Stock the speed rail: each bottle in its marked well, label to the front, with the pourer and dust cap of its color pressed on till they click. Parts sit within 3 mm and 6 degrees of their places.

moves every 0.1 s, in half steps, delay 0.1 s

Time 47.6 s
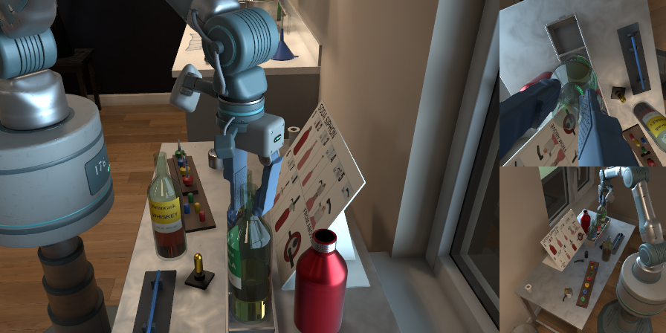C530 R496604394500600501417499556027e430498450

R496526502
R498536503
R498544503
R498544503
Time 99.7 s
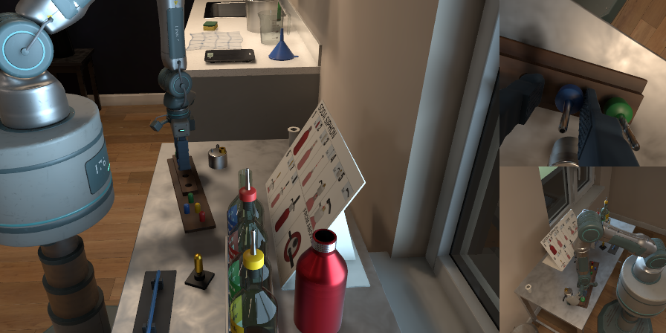C530 R448671552500600500475500597045e442512548

R498498499500500500460
R498498499500500500460
R498498499500500500460
R497498498500500500471
hold
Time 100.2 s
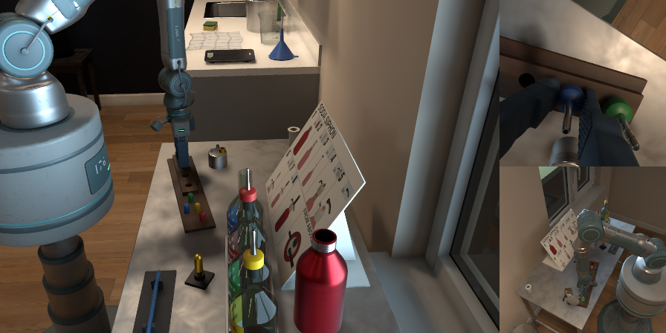C530 R448671552500600500475500597028e442512548

hold
R499498497
hold
hold
hold
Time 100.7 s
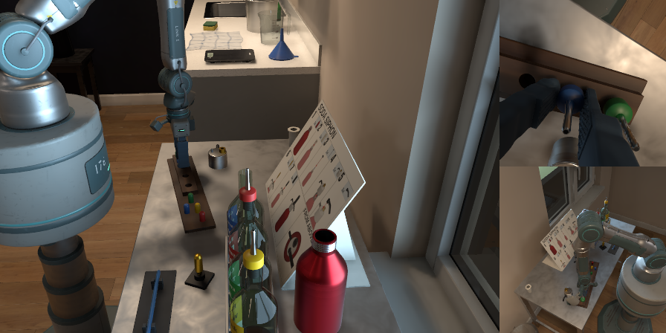C530 R448671552500600500475500597028e442512548

R498488499
R499476497
R500456496
R502438489
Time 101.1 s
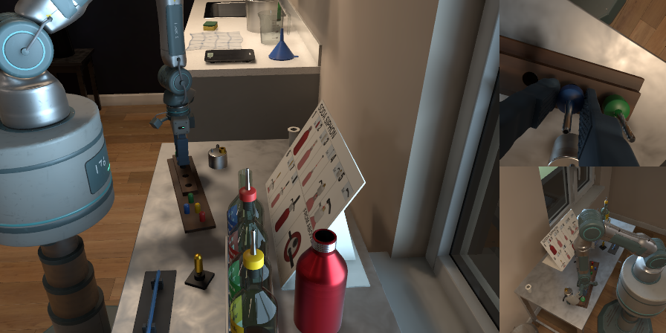C530 R448668552500600500475500597028e441510547

R510418476
R518404457
R526398441500502500500
R530402430
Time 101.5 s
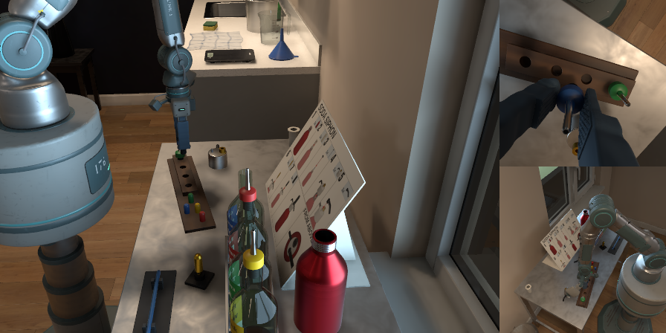C530 R451651545500600500475500597028e434496537

R534408420500504500500
R538414413498508499500
R542420406498510499500
R542426402497510501500
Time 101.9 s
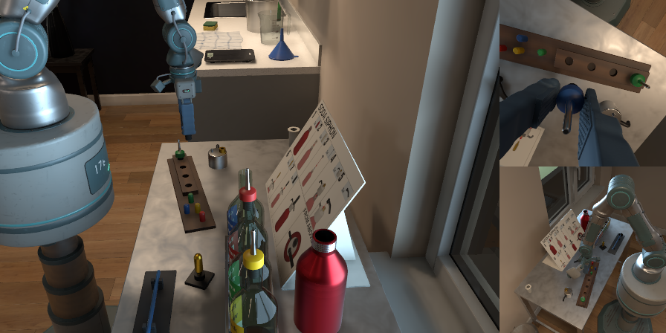C530 R458632529500600501479499598028e424481518

R544432398497510501500
R545436397497508501500
R546440395498508499500
R546442395498510499500
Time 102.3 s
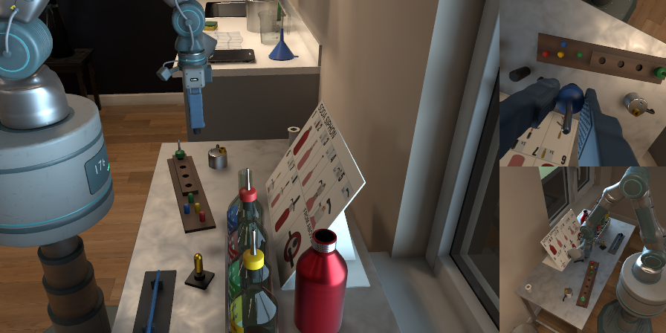C530 R468618508500600501485499599028e416474504

R547446393498510499500
R548448391497510501500
R549452390497510501500
R549454390497508501500
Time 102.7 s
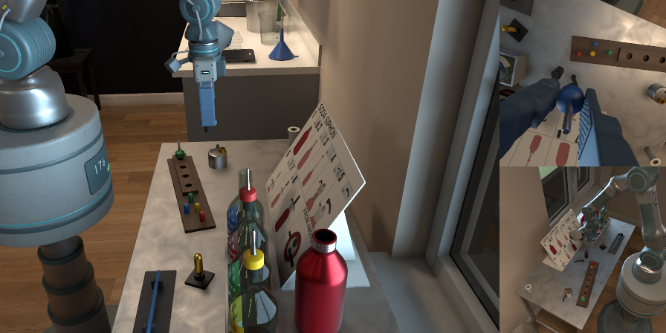C530 R477607486500600502492498600028e413473494

R549460387498506499500
R549464387498506499500
R548472389
R547480393
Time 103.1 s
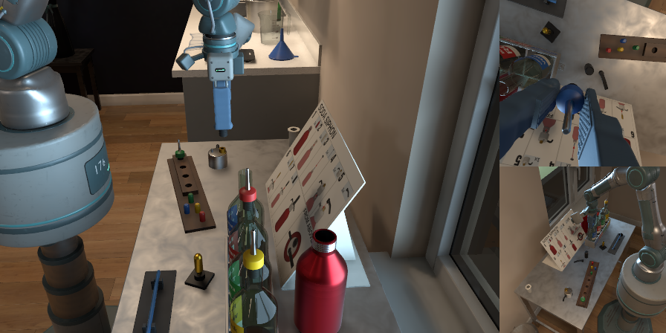C530 R487599462501600502497498600028e415475485

R542492406
R535504421
R529514440
R520518458
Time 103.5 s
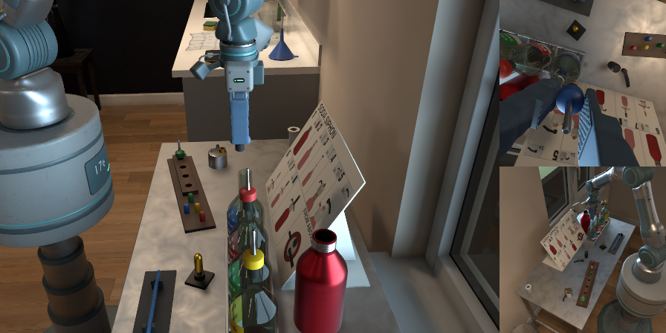C530 R496598443500600502497498600028e422480476

R511518478
R502514492
R498506499
hold
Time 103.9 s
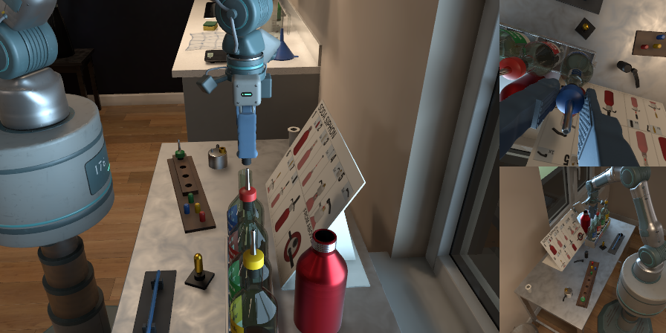C530 R498602439501600501497499600028e426484472

hold
R498498503
R498500503
R497506505
R497514505
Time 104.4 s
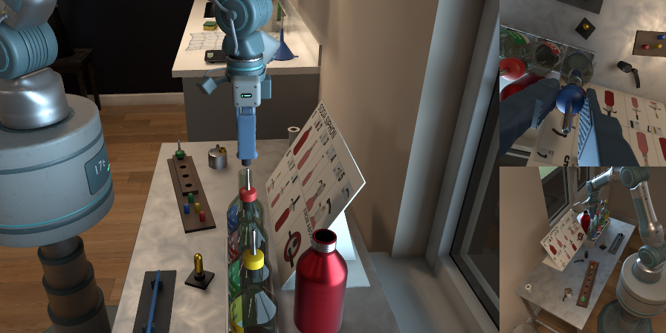C530 R498602439501600501497499600028e426484472

R497518505
R496516502
R496514502
R498516503
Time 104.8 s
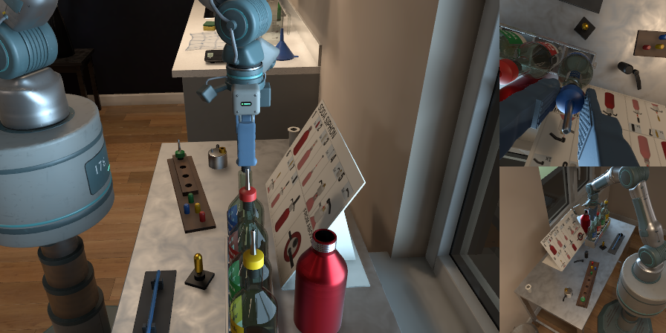C530 R498606439501600501497499600028e428485472

R498520503
R498524503
R498526503
R498524503
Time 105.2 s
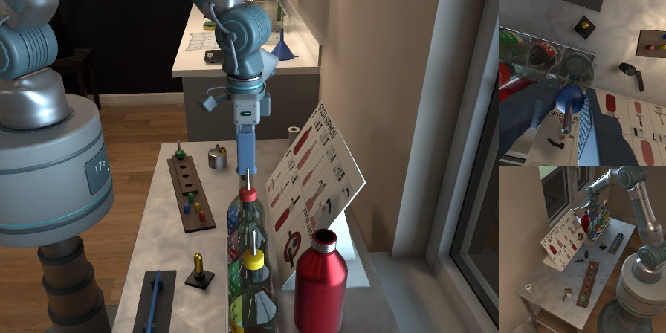C530 R498612439501600501497499600028e430487471

R496520502
R496526502
R497532505
R497536505
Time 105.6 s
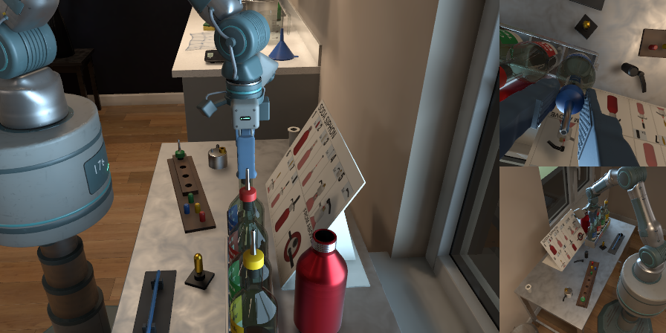C530 R498613439502600500497500600029e431488470

hold
hold
hold
hold
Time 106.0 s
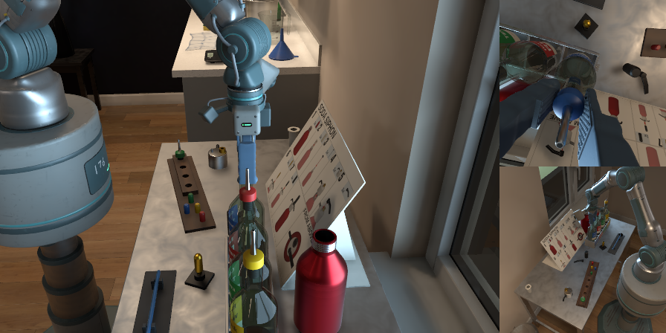C530 R498616439501600500497500600028e432489470

hold
R494512506
hold
R494508506
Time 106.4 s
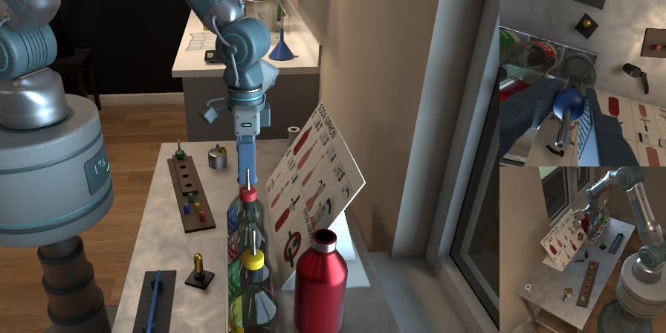C530 R498616439501600500497500600027e432489470

R495502504503500502508
hold
R497502505502500501515
hold
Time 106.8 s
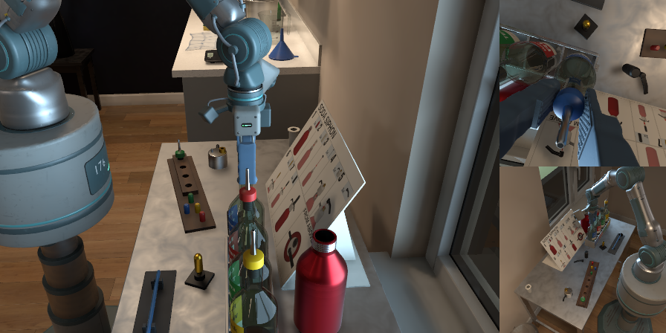C530 R498616439500600501497499600032e432489470

hold
hold
R496494502
R497492505
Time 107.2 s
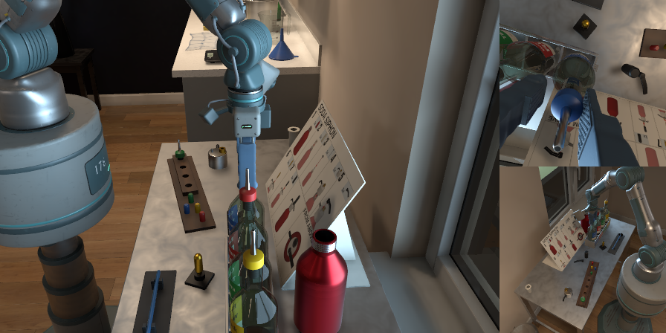C530 R498617439500600501497499600042e432489470

R498490508
R498482508
R497474505
R498454503
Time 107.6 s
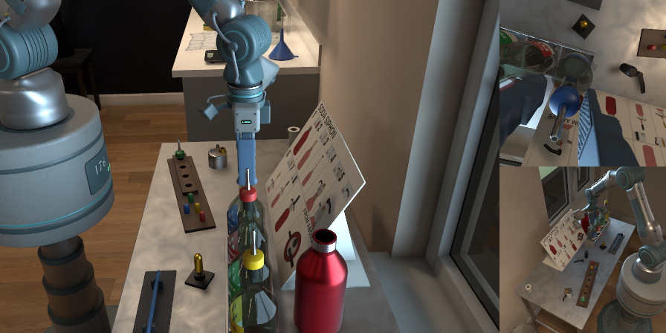C530 R498614440500600501497499600042e431488471

R498434503
R496406507
R491390515
R481386540
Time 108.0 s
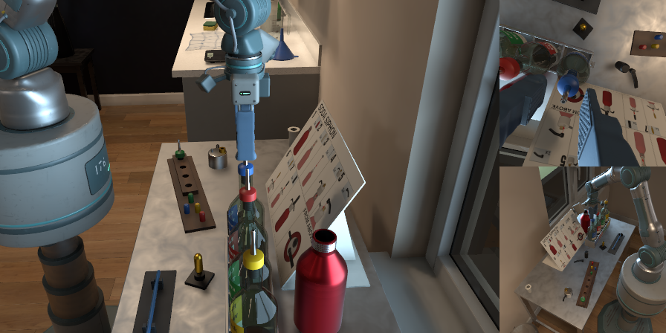C530 R497599441501600501497499600042e426483473

R471398569
R458420594500498500500
R452440609
R447462617502496501500
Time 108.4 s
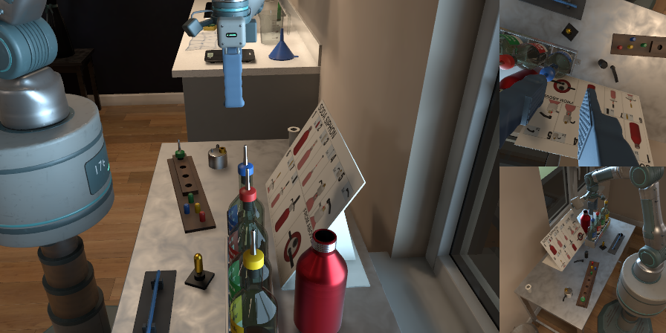C530 R491580456501600501496499600042e412474483

R446480622502494501500
R445502623502492501500
R446516622502494501500
R447534620502494501500
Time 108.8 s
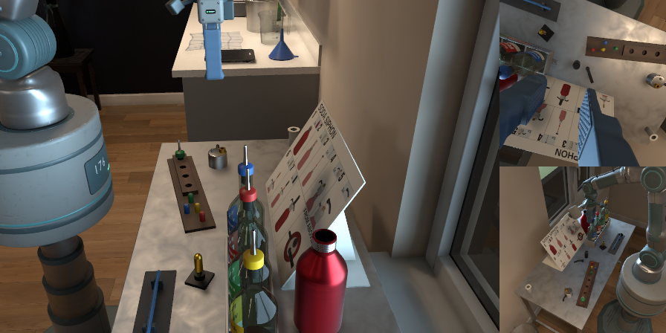C530 R480577481501600500492500600042e398468493

R449546616502494501500
R451560610502494501500
R454568605502494501500
R456578602502494501500
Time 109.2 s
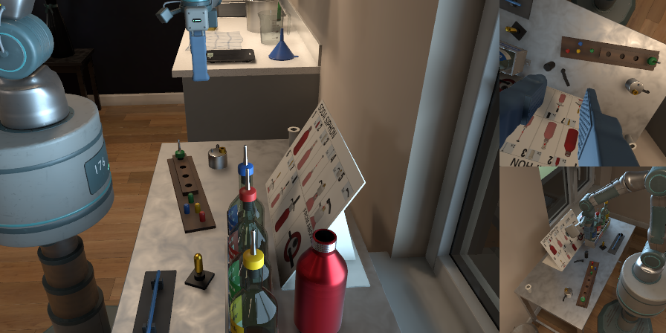C530 R471587505500600500488500599042e394466499

R456584597503494499500
R456588593503492499500
R458590591503492499500
R459592589502494501500
